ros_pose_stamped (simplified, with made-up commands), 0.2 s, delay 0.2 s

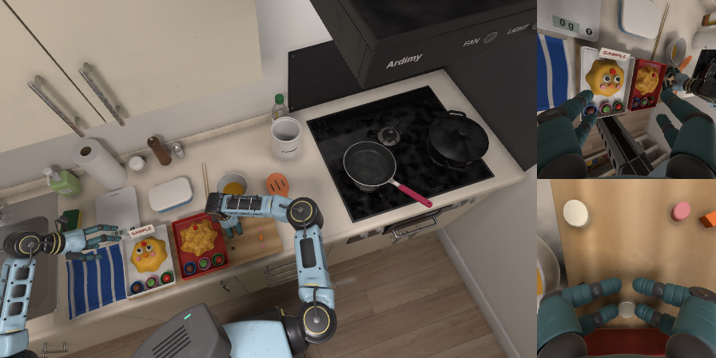R 497 -94 888, 0 -14 -99, -100 0 0, 10, tips 18 -12 107, 19 14 107, -19 17 108, -19 -17 108. L 482 298 1110, 9 -52 -85, 15 -83 53, 86, tips 19 51 131, 19 -51 131, -19 -51 131, -19 51 131. Base. Camera 60 -159 2061, 44 -9 -89, -30 -95 -5
right_pose: {position: {x: 0.4972, y: -0.0940, z: 0.8878}, orientation: {x: 0.705, y: -0.706, z: 0.050, w: 0.049}}
right_gripper: {position: 0.0104}
right_thumb: {thumb_x: 0.0185, thumb_y: -0.0125, thumb_z: 0.1071}
right_index: {index_x: 0.0186, index_y: 0.0141, index_z: 0.1067}
right_middle: {middle_x: -0.0186, middle_y: 0.0173, middle_z: 0.1078}
right_ring: {ring_x: -0.0186, ring_y: -0.0172, ring_z: 0.1079}
left_pose: {position: {x: 0.4820, y: 0.2978, z: 1.1102}, orientation: {x: 0.957, y: 0.086, z: 0.021, w: 0.275}}
left_gripper: {position: 0.0862}
left_thumb: {thumb_x: 0.0190, thumb_y: 0.0514, thumb_z: 0.1306}
left_index: {index_x: 0.0186, index_y: -0.0510, index_z: 0.1309}
left_middle: {middle_x: -0.0186, middle_y: -0.0512, middle_z: 0.1310}
left_ring: {ring_x: -0.0186, ring_y: 0.0515, ring_z: 0.1312}
base: {forward: 0.0000, left: 0.0000, turn_left: 0.000}

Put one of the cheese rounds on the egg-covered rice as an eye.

right_pose: {position: {x: 0.4969, y: -0.0944, z: 0.9132}, orientation: {x: 0.705, y: -0.706, z: 0.051, w: 0.049}}
right_gripper: {position: 0.0099}
right_thumb: {thumb_x: 0.0185, thumb_y: -0.0122, thumb_z: 0.1071}
right_index: {index_x: 0.0186, index_y: 0.0138, index_z: 0.1064}
right_middle: {middle_x: -0.0186, middle_y: 0.0137, middle_z: 0.1063}
right_ring: {ring_x: -0.0186, ring_y: -0.0139, ring_z: 0.1064}
left_pose: {position: {x: 0.4818, y: 0.2977, z: 1.1103}, orientation: {x: 0.958, y: 0.086, z: 0.022, w: 0.274}}
left_gripper: {position: 0.0865}
left_thumb: {thumb_x: 0.0189, thumb_y: 0.0516, thumb_z: 0.1306}
left_index: {index_x: 0.0186, index_y: -0.0516, index_z: 0.1307}
left_middle: {middle_x: -0.0186, middle_y: -0.0513, middle_z: 0.1308}
left_ring: {ring_x: -0.0186, ring_y: 0.0512, ring_z: 0.1310}
base: {forward: 0.0000, left: 0.0001, turn_left: 0.000}
